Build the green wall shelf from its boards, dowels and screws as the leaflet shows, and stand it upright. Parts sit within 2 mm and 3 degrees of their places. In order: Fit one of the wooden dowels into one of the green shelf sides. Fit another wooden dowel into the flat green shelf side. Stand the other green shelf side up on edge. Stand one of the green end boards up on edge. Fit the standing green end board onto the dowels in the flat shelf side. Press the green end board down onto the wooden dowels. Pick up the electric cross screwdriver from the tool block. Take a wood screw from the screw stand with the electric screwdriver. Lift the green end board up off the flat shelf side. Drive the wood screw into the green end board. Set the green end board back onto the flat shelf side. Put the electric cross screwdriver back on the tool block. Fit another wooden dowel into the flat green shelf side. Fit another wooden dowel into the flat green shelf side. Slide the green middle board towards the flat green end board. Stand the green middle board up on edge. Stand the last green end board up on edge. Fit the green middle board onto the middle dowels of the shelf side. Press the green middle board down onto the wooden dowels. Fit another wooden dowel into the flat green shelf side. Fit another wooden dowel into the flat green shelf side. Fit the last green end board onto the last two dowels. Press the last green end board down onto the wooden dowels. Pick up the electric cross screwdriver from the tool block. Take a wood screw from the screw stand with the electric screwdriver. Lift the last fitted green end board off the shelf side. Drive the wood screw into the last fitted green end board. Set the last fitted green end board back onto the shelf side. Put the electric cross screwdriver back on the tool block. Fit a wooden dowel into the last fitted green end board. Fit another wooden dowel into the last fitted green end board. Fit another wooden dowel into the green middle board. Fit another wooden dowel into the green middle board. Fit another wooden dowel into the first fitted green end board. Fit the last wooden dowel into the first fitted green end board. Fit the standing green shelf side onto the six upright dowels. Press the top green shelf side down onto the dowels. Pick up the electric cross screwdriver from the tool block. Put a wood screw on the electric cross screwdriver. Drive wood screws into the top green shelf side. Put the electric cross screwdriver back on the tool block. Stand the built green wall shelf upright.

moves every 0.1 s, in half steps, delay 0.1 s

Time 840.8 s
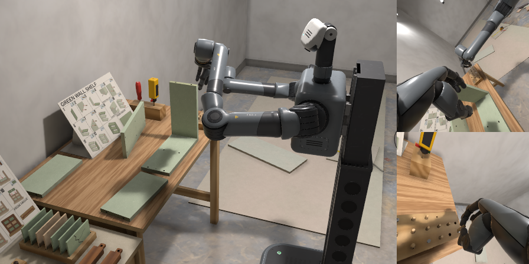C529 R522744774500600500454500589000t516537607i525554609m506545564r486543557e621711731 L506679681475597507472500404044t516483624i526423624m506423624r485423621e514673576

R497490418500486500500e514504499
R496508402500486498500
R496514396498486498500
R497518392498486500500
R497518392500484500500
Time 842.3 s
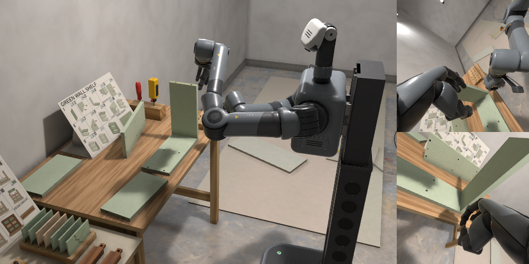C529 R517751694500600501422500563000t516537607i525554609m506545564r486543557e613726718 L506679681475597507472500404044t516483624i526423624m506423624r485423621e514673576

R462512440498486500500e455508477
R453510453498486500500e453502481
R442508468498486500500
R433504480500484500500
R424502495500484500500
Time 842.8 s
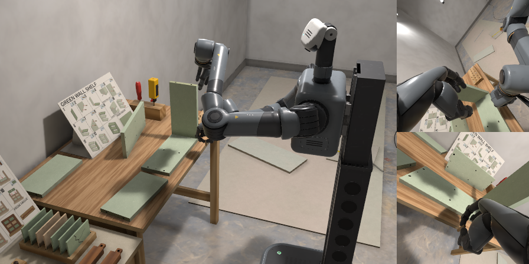C529 R504754681501600500415501552000t516537607i525554609m506545564r486543557e599726713 L506679681475597507472500404044t516483624i526423624m506423624r485423621e514673576

R413502509500486502500
R405500520498486502500
R398498528498486502500
R396496534500486502500e434460490
R398496534500486502500e435456488
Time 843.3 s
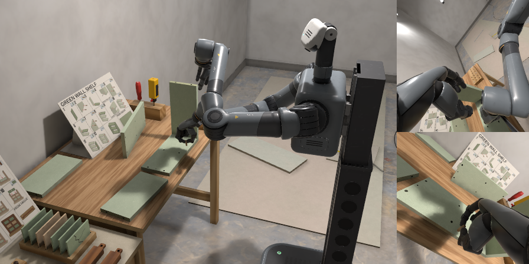C529 R479755685501600500408501540000t516537607i525554609m506545564r486543557e582718710 L506679681475597507472500404044t516483624i526423624m506423624r485423621e514673576

R408498530500486502500
R424502525500490502500
R453512517500494502500
R479520509t505514493i499487490
R496516504
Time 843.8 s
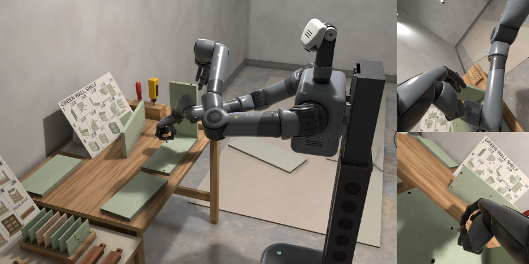C529 R460757691501600500405501531000t516537607i525554609m506545564r486543557e571711705 L505679681475597508472500404044t516483624i526423624m506423624r485423621e514673576

hold
R500500502500500502500
hold
R500502500i499486490
R496508498i499485490
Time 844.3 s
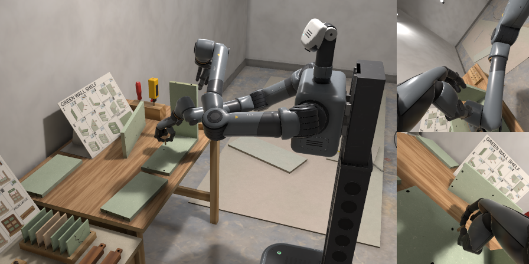C529 R460758691500600500405500531000t517537607i525554609m506545564r486543557e571712705 L506679681475597508472500404044t516483624i526423624m506423624r485423621e514673576

R492516498t504515492
R490520497
R492520496
R494518496
R496514498
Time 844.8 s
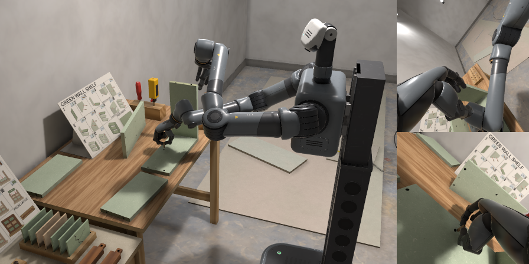C529 R458763691500600500405500531000t517537608i525554609m506545564r486543557e570712702 L506679681475597507472500404044t516483624i526423624m506423624r485423621e514673576

R498512500
R498512500
R500512500
R500510500
R500512500
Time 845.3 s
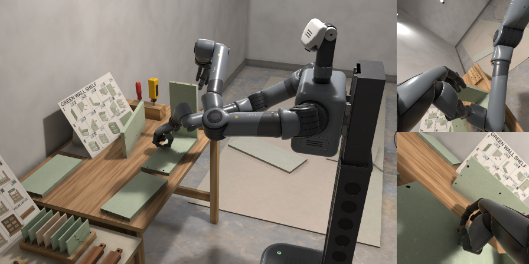C529 R457765690500600500405500531000t517536608i525554609m506545564r486543557e569712701 L506679681475597508472500404044t516483624i526423624m506423624r485423621e514673576

hold
hold
R500504500t502508496i499492495
R500500502t500501500i500499500
Rt500499500i500501500
R500496500t500498500i500502500
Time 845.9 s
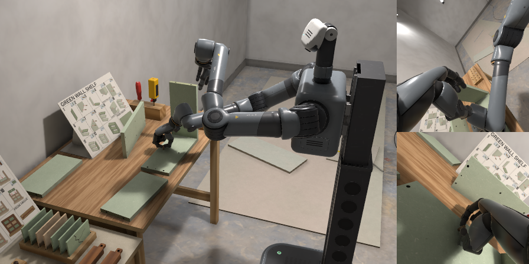C529 R457765690500600500405500531000t516535608i525554609m506545564r486543557e569712701 L506679681475597508472500404044t516483624i526423624m506423624r485423621e514673576

R498482500t500498500i500503500
R494470502t500498500i500503500
R484478501t501494499i501507500m500499504r500499504
R478496501t501496499m500500506r500499505
R482508499m500500506r500499505
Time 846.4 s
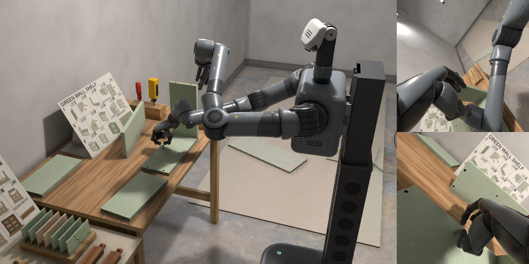C529 R455761691500600500405500531005t517531607i525560609m506544566r487542559e566710699 L506679681475597507472500404044t516483624i526423624m506423624r485423621e514673576

R494516500i500502500m500500506r500499505
R500522500m500500505r500499505
R502530502t500500501m500499504r500499504
R500536502
R500538502t500499503
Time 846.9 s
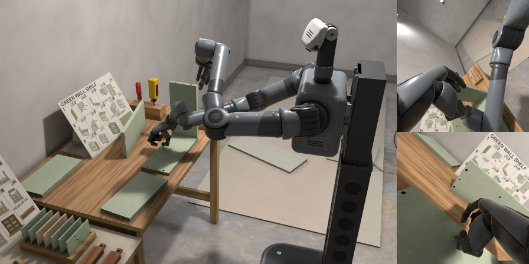C529 R453764691500600500405499530007t517530605i525563609m506544574r487541566e565709697 L507678681475597508472500404044t516483624i526423624m506423624r485423621e514673576

R500536504t501499504m500500501
hold
hold
R500508504t501498505
R504488502
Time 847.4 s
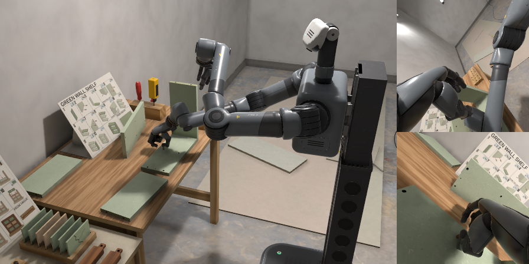C529 R453765690500600500405500530006t517531605i525563609m506544575r487541566e565710697 L507679681475597508472500404044t516483624i526423624m506423624r485423621e514673576

R531478492500500500500t501497505e528512538
R565474482
R594482474500498500500t500500499
R606494469500496500500t499501497
R608502469
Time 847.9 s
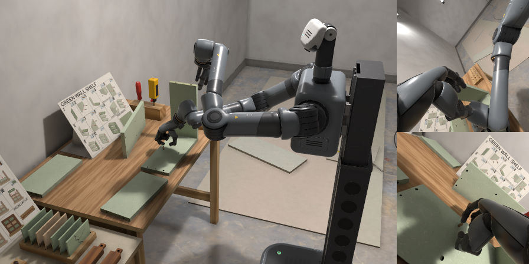C529 R468760686500600500404500529008t518528610i525563609m506544575r487541566e580717708 L506679681475597508472500404044t516483624i526423624m506423624r485423621e514673576

R606504471500498498500
R604500476500498498500e574522533
R601494484500498498500
R594490498500498498500
R588488509500496498500
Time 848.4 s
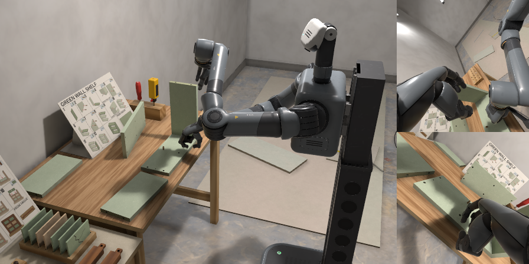C529 R495759679499600500404499528008t517529608i525563609m506544575r487541566e601724716 L506679681475597508472500404044t516483624i526423624m506423624r485423621e514673576

R579484525
R572480538500498498500
R563474552500498498500
R556470566500498498500e567462544
R549466579500498498500
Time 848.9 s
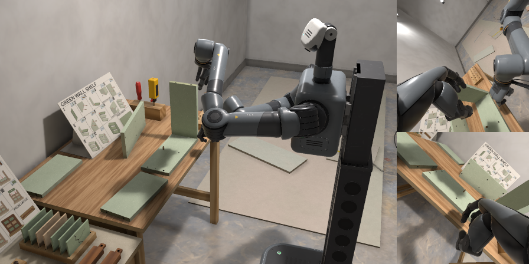C529 R515754689499600500403499525008t517529608i525563609m506544575r487541566e620719726 L506679681475597508472500404044t516483624i526423624m506423624r485423621e514673576

R543462589500496498500
R538460593
R536458596500498500500
R536458598500498500500
R536460598500498498500
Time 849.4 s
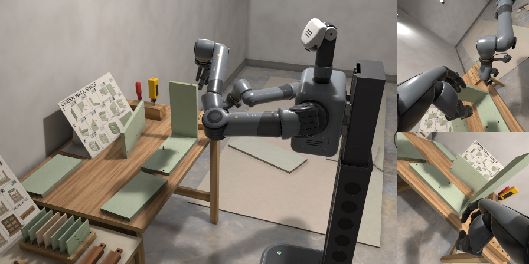C529 R526743713500600500403500523008t517529608i525563609m506544575r487541566e639703734 L506679681475597508472500404044t516483624i526423624m506423624r485423621e514673576

R536460596500498498500
R536460598500498500500
R536460598500498500500
R534460596
R528464594500498498500
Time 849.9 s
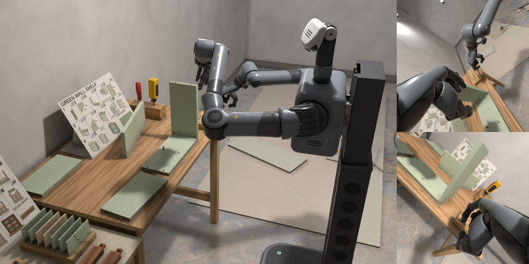C529 R537732740500600500402500521008t517529608i525563609m506544575r487541566e651692735 L506679681475597508472500404044t516483624i526423624m506423624r485423621e514673576

R523472590500498498500
R513484583500498500500
R501498574502498500500
R486514565502498500500
R474528557
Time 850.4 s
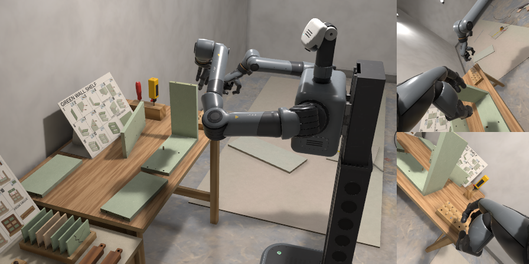C529 R541728762500600500402500519008t517529608i525563609m506544575r487541566e650690736 L506679681475597508472500404044t516483624i526423624m506423624r485423621e514673576

R461544546500498500500
R450556537
R438568530502498500500
R430576524502498500500
R431578520
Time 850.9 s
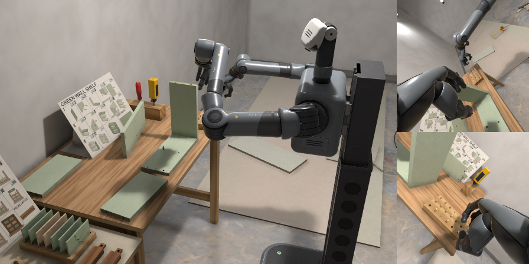C529 R528743774501600500401501517008t517529608i525563609m506544575r487541566e633696739 L506679681475597507472500404044t516483624i526423624m506423624r485423621e514673576

R435572516502498502500
R447558513
R461542508
R480522503
hold
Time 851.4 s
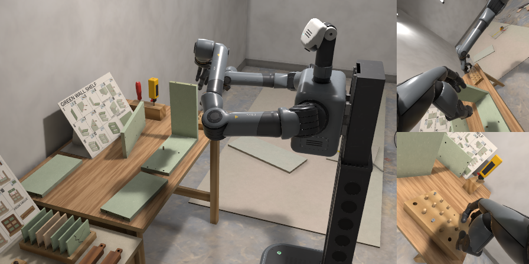C529 R515758778500600500401500515008t517529608i525563609m506544575r487541566e618703736 L506679681475597507472500404044t516483624i526423624m506423624r485423621e514673576

hold
R500500500500500500500
hold
hold
R500512498
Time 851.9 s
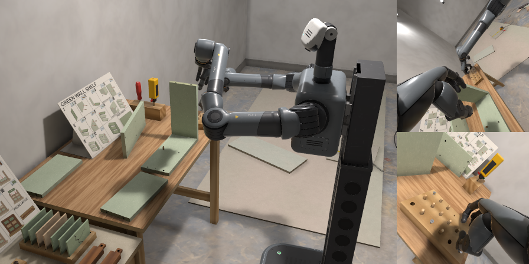C529 R514759778500600500401500515008t517529608i525563609m506544575r487541566e617703736 L506679681475597507472500404044t516483624i526423624m506423624r485423621e514673576

R502522498
R502526500
R500522500
R498514500
R500504500
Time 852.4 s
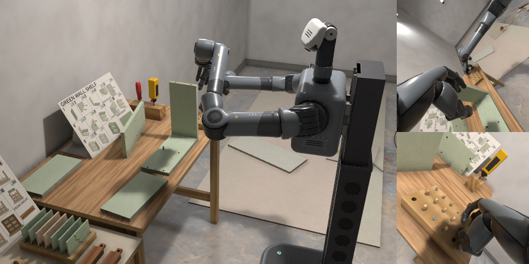C529 R514764778500600500401500515008t517529608i525563609m506544575r487541566e617705735 L506679681475597507472500404044t516483624i526423624m506423624r485423621e514673576

hold
Rt500502500i500497500
Rt500504500i499495500
hold
Rt500503500i499495500
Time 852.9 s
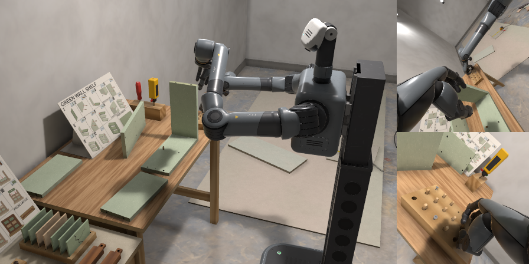C529 R514764778500600500401500515003t517532607i525559609m506544575r487541566e617705735 L506679681475597508472500404044t516483624i526423624m506423624r485423621e514673576

Rt500502500i499495500
Rt500502500
Rt500503500i499495500
Rt500500499i500499499
Rt501503498i500496497m500500498r500500498
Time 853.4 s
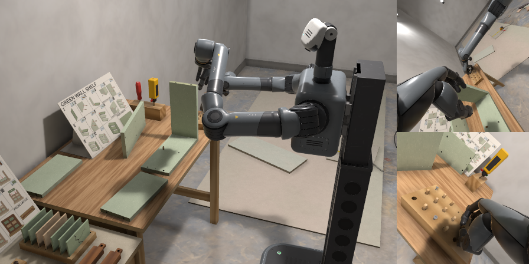C529 R514764778500600500401500515000t517534608i525554609m506544575r487541566e617705735 L506679681475597508472500404044t516483624i526423624m506423624r485423621e514673576

Rt502507496i500494495m500500497r500500497
Rt502508497i500493496
Rt501509497i499492496m500500497r500500497
Rt501508497m500500497r500500497
Rm500500497
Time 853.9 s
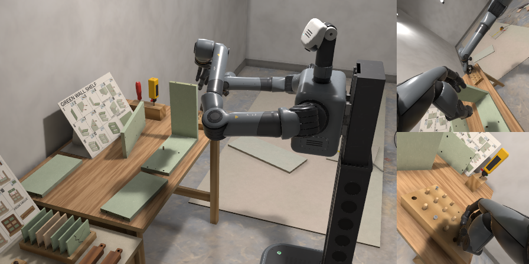C529 R514764778500600500401500515000t517535607i525554608m506544571r487541562e617705735 L506679681475597508472500404044t516483624i526423624m506423624r485423621e514673576

Rm500500497r500500497
Rm500500497
hold
Rm500500497r500501498
hold
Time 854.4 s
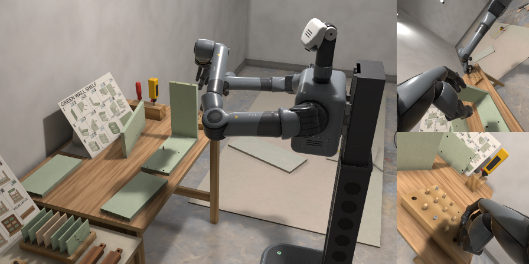C529 R514764778500600500401500515000t516535607i525553608m506544567r487541559e617705735 L506679681475597508472500404044t516483624i526423624m506423624r485423621e514673576

hold
Rm500501498r500501498
hold
hold
hold
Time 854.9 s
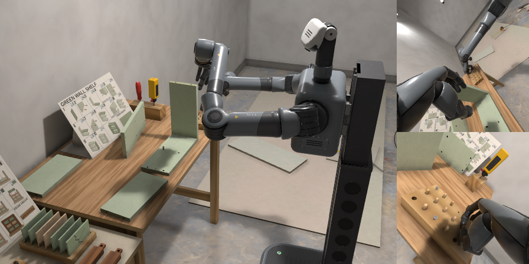C529 R514764778500600500401500515000t516535607i525553608m506545564r486542556e617705735 L506679681475597508472500404044t516483624i526423624m506423624r485423621e514673576

hold
hold
hold
R500492500t503510496i499490494
R500482500t503512494i499488492
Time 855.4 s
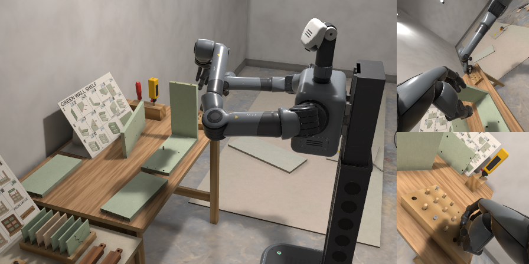C529 R514764778500600500401500515000t516535607i525553609m506545564r486542556e617705735 L506679681475597508472500404044t516483624i526423624m506423624r485423621e514673576

R500476500
R500476500t503513494i499487492
R500470500
R504462498
R525470491
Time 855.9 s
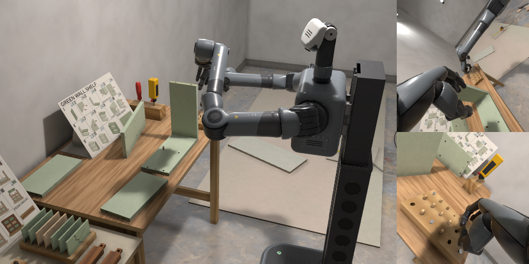C529 R515756778500600500401500515000t516535607i524553609m506545564r486542556e618702737 L506679681475597507472500404044t516483624i526423624m506423624r485423621e514673576

R549482485
R576494477
R590498469500498500500
R585502457
R567504446
